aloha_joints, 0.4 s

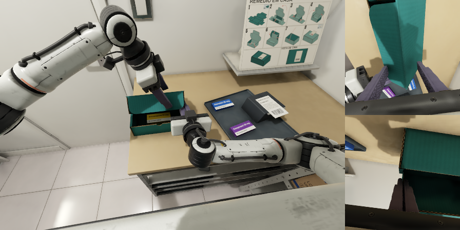R joints 41 35 -82 125 -26 -87 84, 510 -103 945, 95 0 -31, 0 100 1, 2. L joints 79 18 -68 92 79 -86 -19, 498 -36 1012, 14 -36 -92, 99 5 13, 77. Torso joints 389. Base. Head -8 52. Camera 144 -10 1350, 61 -9 -79, -14 -99 0
[1.371, 0.310, -1.189, 1.599, 1.374, -1.497, -0.327, 0.60, 0.716, 0.602, -1.429, 2.182, -0.455, -1.524, 1.472, 0.02, 0.389, 0.000, 0.000, 0.000, -0.139, 0.909]

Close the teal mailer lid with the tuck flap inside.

[1.421, 0.308, -1.153, 1.639, 1.409, -1.557, -0.277, 0.60, 0.717, 0.600, -1.425, 2.182, -0.447, -1.529, 1.470, 0.00, 0.388, 0.000, 0.000, 0.000, -0.142, 0.908]
